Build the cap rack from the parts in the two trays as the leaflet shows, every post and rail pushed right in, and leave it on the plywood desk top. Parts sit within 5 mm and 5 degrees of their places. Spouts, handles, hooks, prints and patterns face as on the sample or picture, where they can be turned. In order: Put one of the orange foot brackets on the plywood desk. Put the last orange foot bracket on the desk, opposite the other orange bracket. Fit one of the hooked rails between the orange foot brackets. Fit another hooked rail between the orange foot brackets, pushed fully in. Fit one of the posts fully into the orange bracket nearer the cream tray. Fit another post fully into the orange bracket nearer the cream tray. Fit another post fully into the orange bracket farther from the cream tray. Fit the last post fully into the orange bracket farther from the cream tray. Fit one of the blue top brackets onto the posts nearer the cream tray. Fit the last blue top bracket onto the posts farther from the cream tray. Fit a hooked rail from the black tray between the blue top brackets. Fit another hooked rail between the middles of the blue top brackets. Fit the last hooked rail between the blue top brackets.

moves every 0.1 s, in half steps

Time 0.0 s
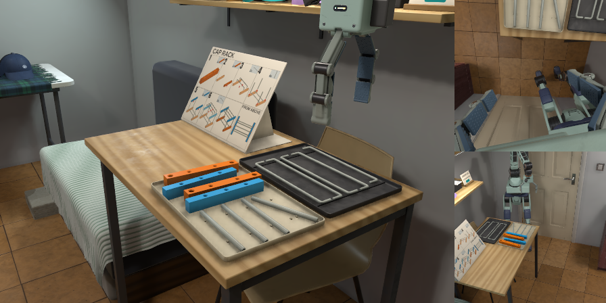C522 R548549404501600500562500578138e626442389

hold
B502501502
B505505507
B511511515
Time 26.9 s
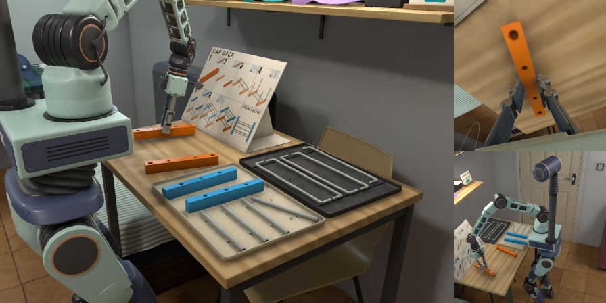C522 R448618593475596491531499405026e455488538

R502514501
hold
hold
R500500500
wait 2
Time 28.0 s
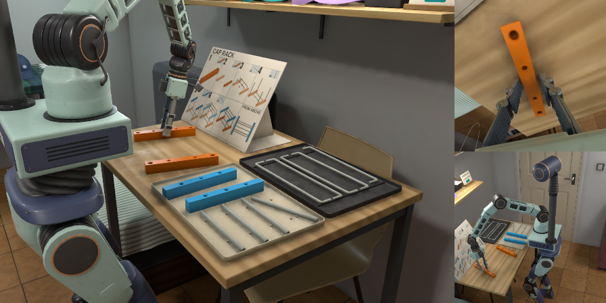C522 R448620593475596491531500405040e455489538

R502494501
R506478502
R510460502
R512454504
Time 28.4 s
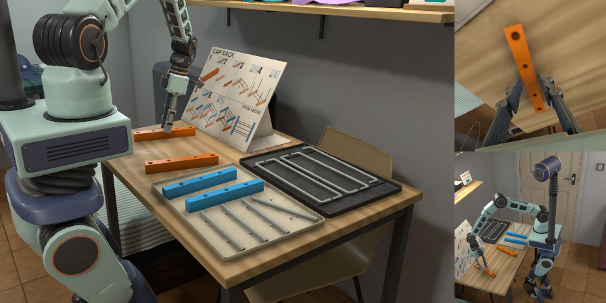C522 R449615593475596491531500405040e455486537

R509460504
R504480501
hold
R500500500
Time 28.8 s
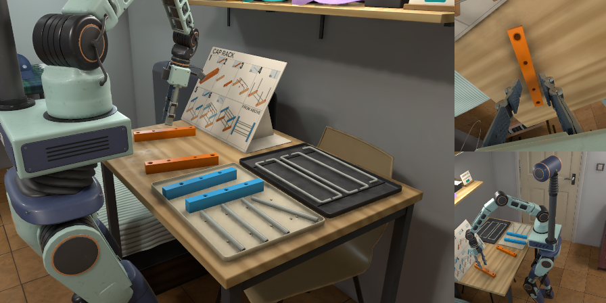C522 R450610594475596491531500405040e455483535

hold
R508500491498504499476
R531502473497512498500
R556502451496520495500
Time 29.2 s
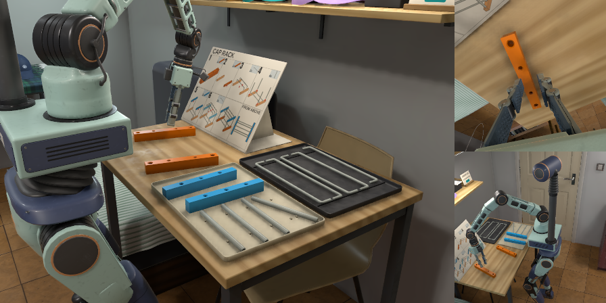C522 R455610590476597491526498403026e456482534

R580500431495528494500
R590500419493532493500
R596502418493534493500
R598502422492534494500
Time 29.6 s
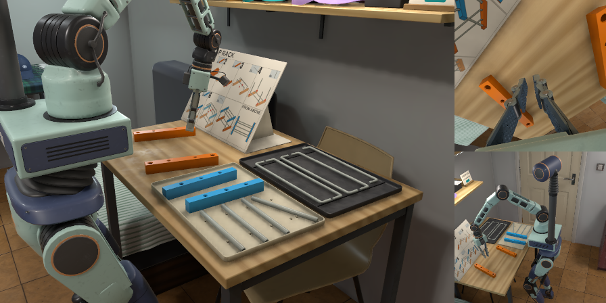C522 R474610573479597492501492400016e462477527

R602502423492534494500
R599500428493534493500
R603500428493534493500
R606502432493534493500
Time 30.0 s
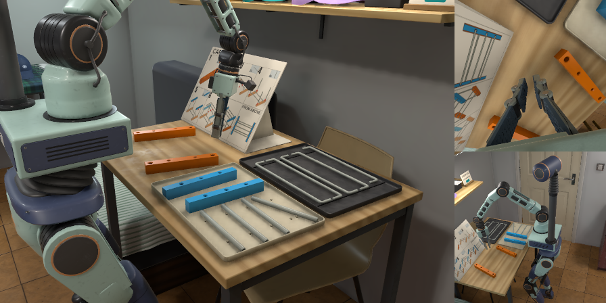C522 R497610558481598493475488404016e470475520

R604502441495532494500
R604502445496532492500
R610500447494534491500
R613502449493534493500
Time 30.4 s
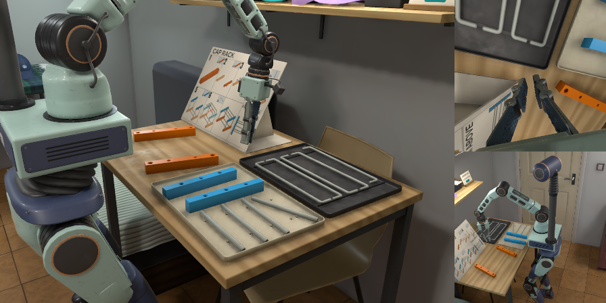C522 R520611546484598493451486414016e478478516

R616502456495534494500
R617502457497534493500
R621502460497536491500
R621502462496534492500
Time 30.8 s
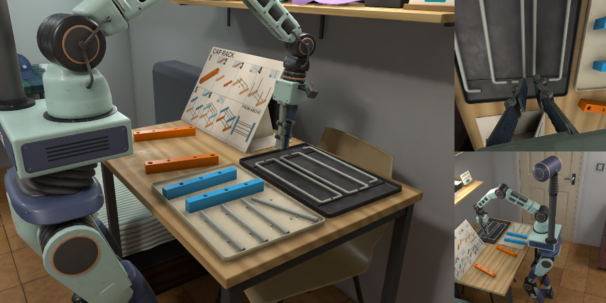C522 R546611537487599494430486430016e488488513

R617502469497532493500
R608502470497530493500
R588500476497526493500
R565500484499518494500
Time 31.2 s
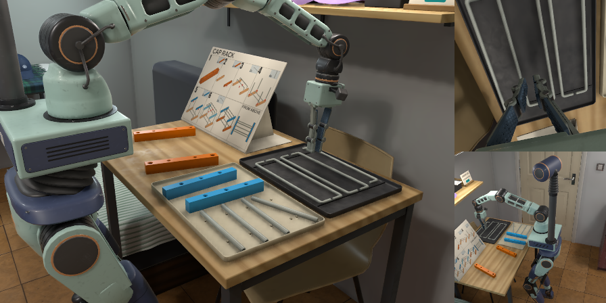C522 R567612531489599494416488447016e499503509

R532500493501508496500
hold
hold
hold
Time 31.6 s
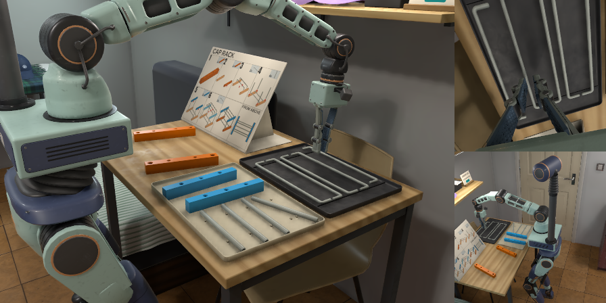C522 R569612530490599494415489448016e500506508

R502528504
R504550505
R504548505
R507524505
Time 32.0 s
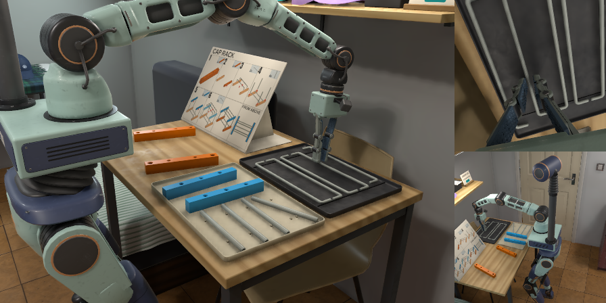C522 R570620531490599494415489448016e502512508

R503514502
R503516499
R501512498
hold
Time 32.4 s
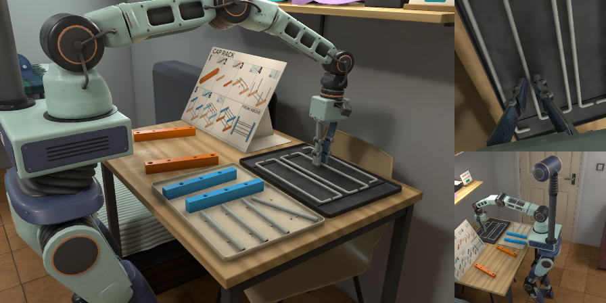C522 R571622531490599494415489448016e502515508

hold
hold
R500500500500500500484
hold
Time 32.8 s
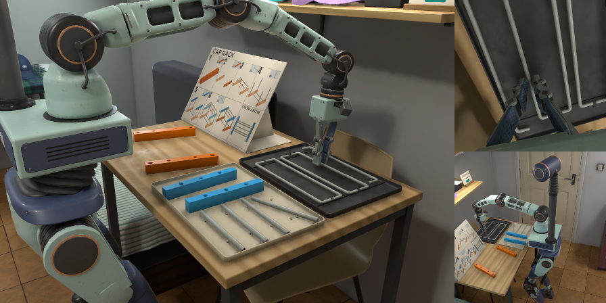C522 R571622531490599494415489448010e502515508

hold
hold
hold
hold
R500486500
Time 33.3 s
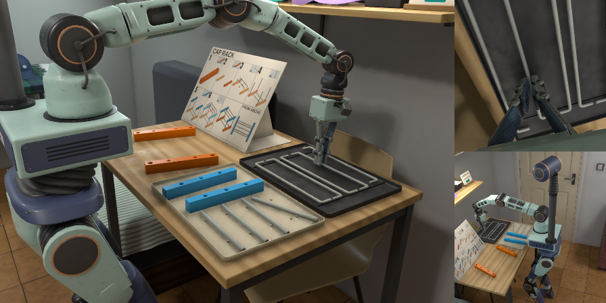C522 R571622531490599494415489448006e502515508

R500470500
R498456499
R496450499503498499500
R490444498507498497500
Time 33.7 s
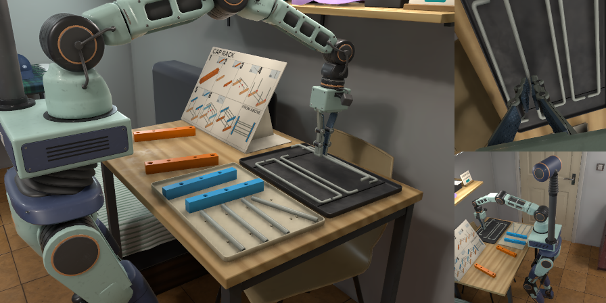C522 R570614531491599495415490448006e501507508

R479442492513498495500
R464442489521496490500
R448440488525496488500
R428440491527500485500
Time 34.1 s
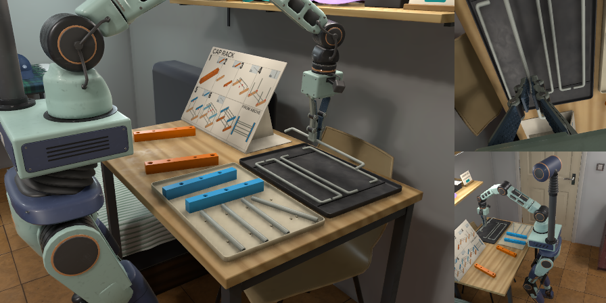C522 R563601529498600509417504445006e493483502

R413444498527502485500
R403452503522504486500
R397460511519506486500
R391470520516508487500
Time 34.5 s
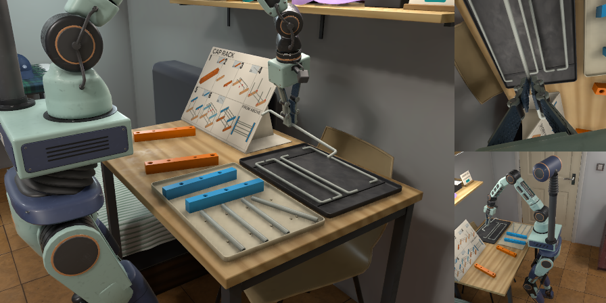C522 R543590531512595527417525450006e477460489

R391478527515510486500
R398486541513512485500
R405492556510512482500
R417496571507510483500
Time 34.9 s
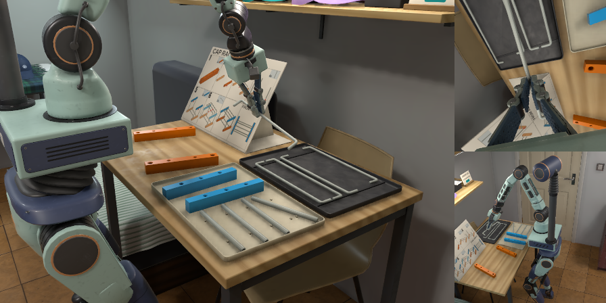C522 R521586539527590535417540460006e464450483

R429500582507510483500
R431506589508510481500
R429508592506510480500
R424510586506510480500
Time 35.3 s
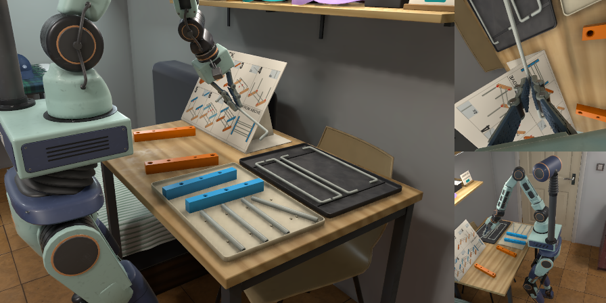C522 R505587557542583536421553469006e462452491

R413514576506508477500e482528585
R405518560505508475500e477536596
R402520544505510475500
R402526522506510470500
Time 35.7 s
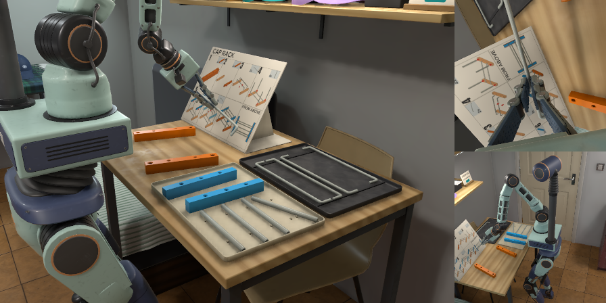C522 R485590570558573536430567476006e458459510

R407532504507510466500
R419540487508510457500
R430548481511512449500
R447552492514510444500
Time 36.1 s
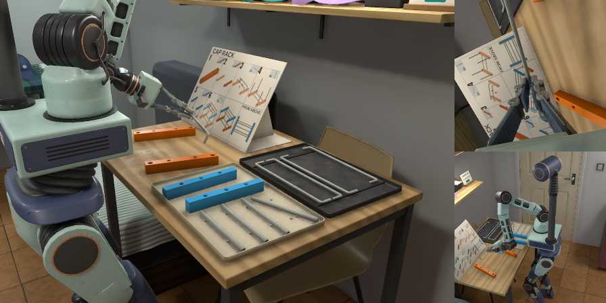C522 R467599569580549534452587486006e443482539

R461554507513508443500
R474548516511506452500e398654556
R482538519509504462500e401614526
R491520513506502480500e438558508
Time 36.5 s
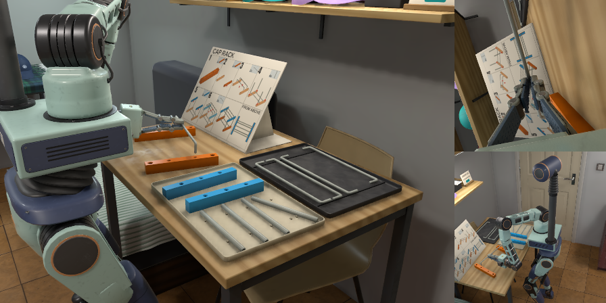C522 R461609571594514532487599496006e420515553

R497506505502500494500
hold
hold
R502508501498500503500
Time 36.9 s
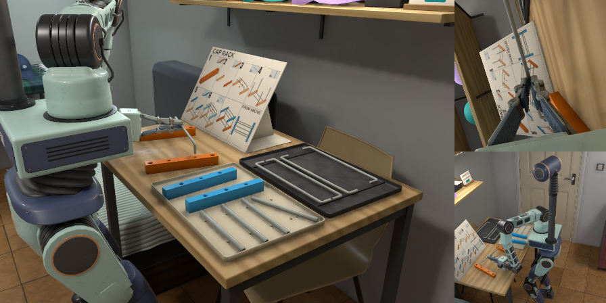C522 R460610572594511533490599497006e417517553

R502514501496500502500
R502514501
R502510501
R500506500
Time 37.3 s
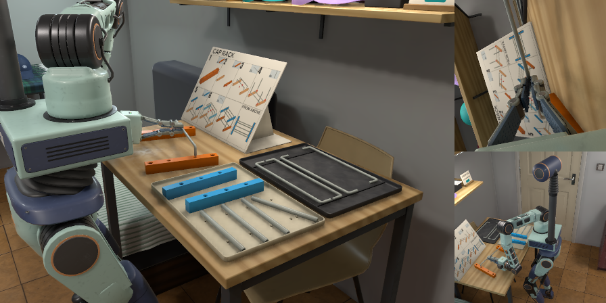C522 R461613572594512532489599495006e418519553

R500508500
R500508500
R500506500
R500504500499500502500
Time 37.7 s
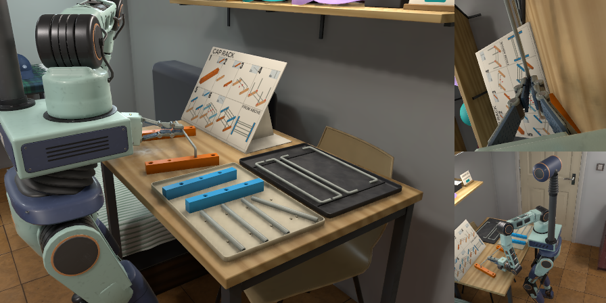C522 R461614572594512532489599496006e418520553

hold
R500502500
hold
hold
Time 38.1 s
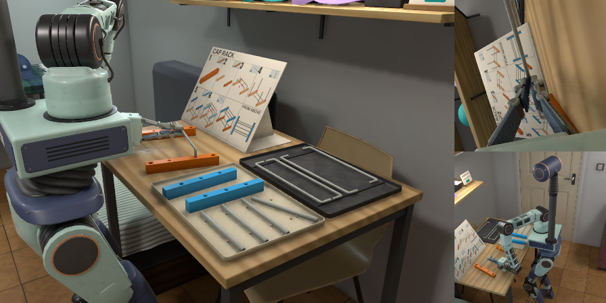C522 R461614572594513532488599495006e418520553

R500506500
R500514500
R498522499498500503500
R500524500
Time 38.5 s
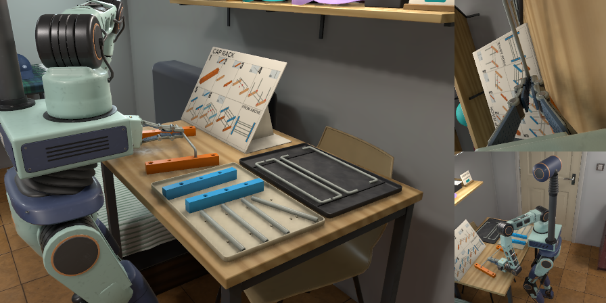C522 R461617572594514532488599494007e418522553

R498528499501500506500
R499524502
R497522501495498507500
hold
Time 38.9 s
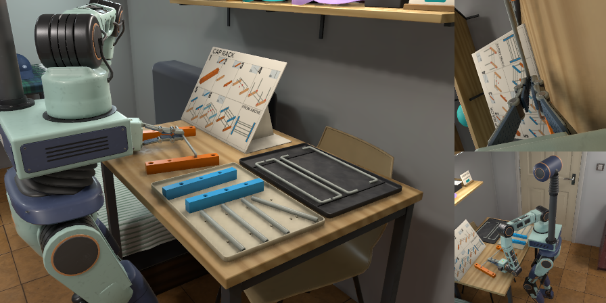C522 R461618572594512532488599496006e417524553

hold
R499512502498500503500
R499504502499500502500
R499502502
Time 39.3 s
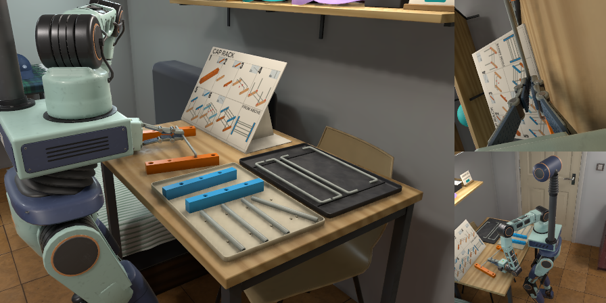C522 R461618572594512532488599496006e417524553

hold
hold
R500500500500500500500
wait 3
R500500500500500500513
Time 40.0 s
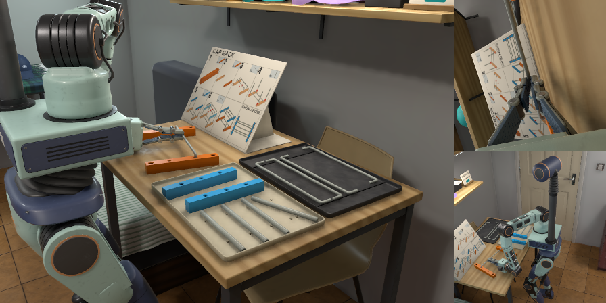C522 R461618572594513532488599496007e417524553

hold
hold
hold
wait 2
R486498495498500499500
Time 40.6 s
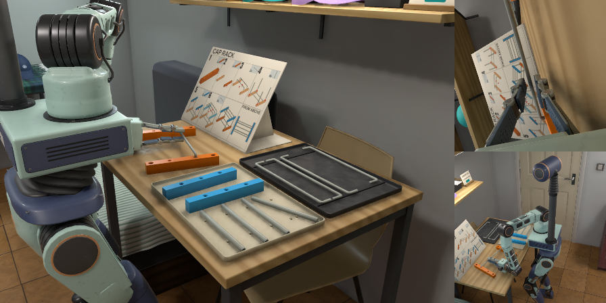C522 R461618572594513532488599496020e417524553

R472492491
R464478485498498503500e466470493
R472464478497498508500e468444490
R502456470495496518500e509410487
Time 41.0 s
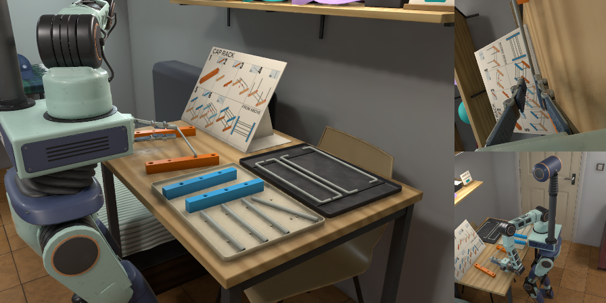C522 R455613569593515533486599494020e412517552

R537454465488496531500
R568456476485494539500
R585460493483492542500
R594470512484492540500
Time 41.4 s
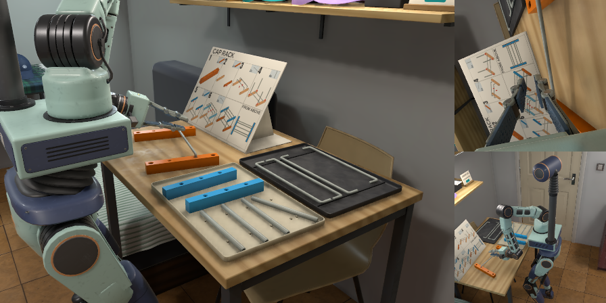C522 R467604564583543535461590483020e430489544

R598476524486494534500
R602482517489494529500
R605488503492494526500
R607492482492494521500
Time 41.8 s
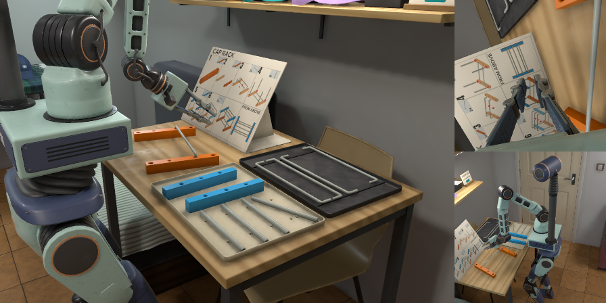C522 R489600568570563534442577473020e450470527

R604496465492494521500
R601498446492494521500
R594498431494494520500
R580502419494494520500
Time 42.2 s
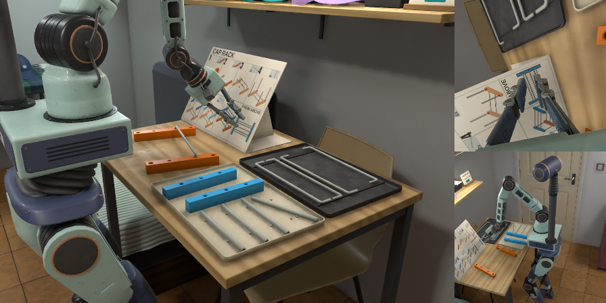C522 R511600557557575533432566467020e463462510

R568504409492496521500
R552506400491496523500
R540510394492494526500
R528516390491492528500
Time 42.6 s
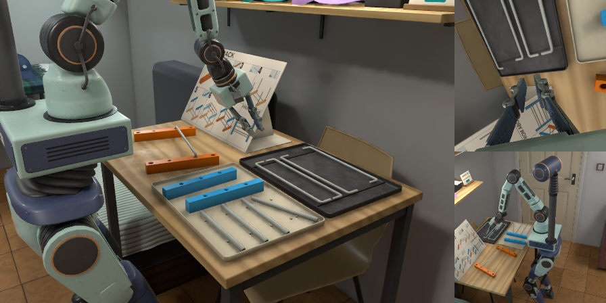C522 R522601536542586530424551460020e474458491

R522522391488492531500
R532528401487490537500
R547534415486490541500
R551536438487490540500
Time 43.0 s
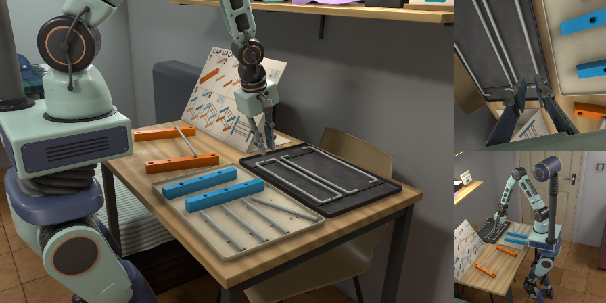C522 R530607516516596524417526451020e484462474

R547532457489492534500
R528518478494496520500
hold
R498500499
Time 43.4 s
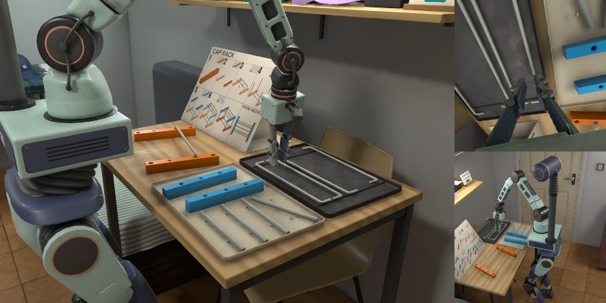C522 R536611510499598519416509447020e492470472

hold
R500504500500500500496
R500526500
R498548499
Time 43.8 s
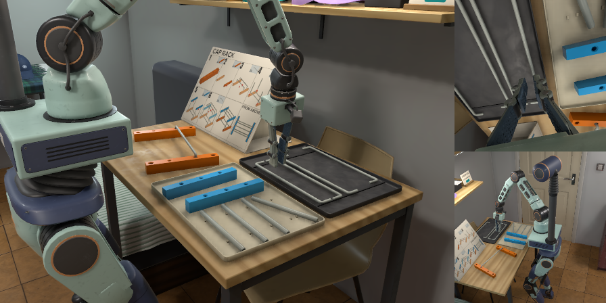C522 R536613509499598519416510447016e494471472

R496542499
R494524498499500497500
R494516498
R497516498
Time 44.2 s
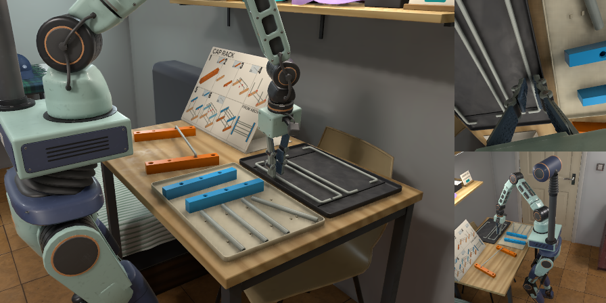C522 R535620509500598519416510447016e497475473

R501510498
hold
hold
hold
R500500500500500500484
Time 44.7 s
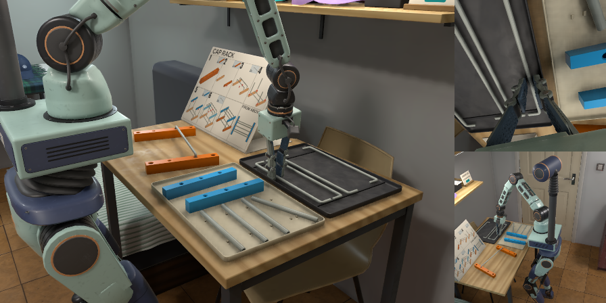C522 R535621509500598519416510447016e497476473

hold
hold
hold
hold
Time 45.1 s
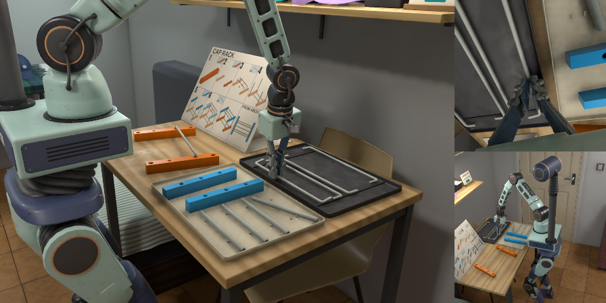C522 R535621509500598519416510447006e497476473

hold
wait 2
R500486500
R500470500
R497456501
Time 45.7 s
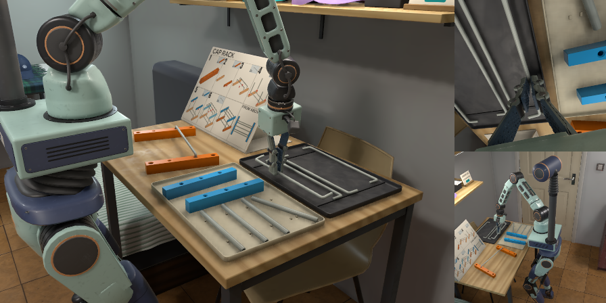C522 R535617509500598519416510447006e496474473

R493452500498496503500
R480454501493484507500
R466462500488472511500
R451474497483460515500
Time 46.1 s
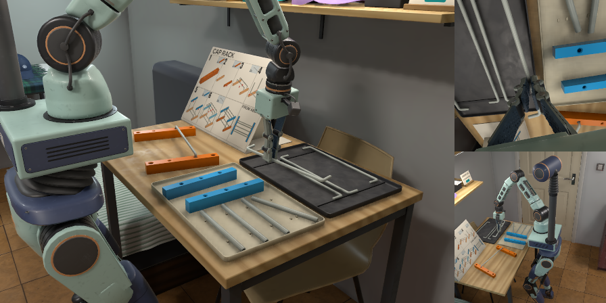C522 R530608509493599512424502435006e490467474

R441484498477450516500e489496536
R433488502471444517500
R430490503469444513500
R429492504468444512500
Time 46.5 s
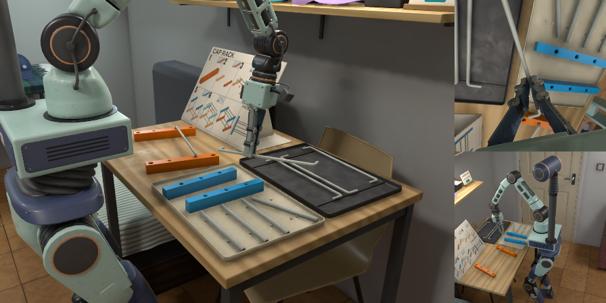C522 R515605509482598486457480412006e486466484

R424492508467442509500
R424494511465442505500
R425494514466442500500
R430496517468446497500
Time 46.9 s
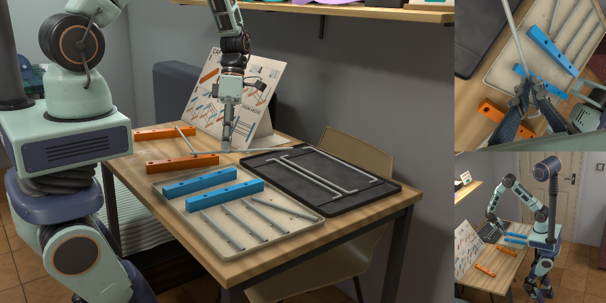C522 R499604511493590456498456410006e477466501

R432498521469446496500
R434498522470448494500e444516573
R433500526470446491500e438522576
R433502529470446487500e427528581
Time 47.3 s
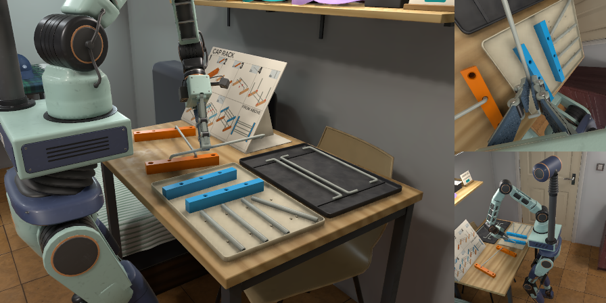C522 R485604516520577440528437428006e464469518

R433502534473444483500e416534583
R435504538474444482500
R437506539476444478500
R442508542477442477500
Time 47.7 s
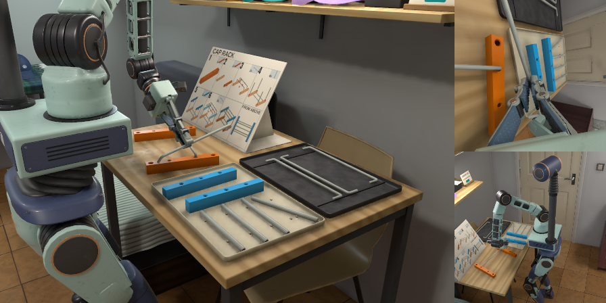C522 R471605524556560443542420457006e444478535

R446508543480444476500
R448508544484444474500
R450508543485444473500
R453510547489442470500
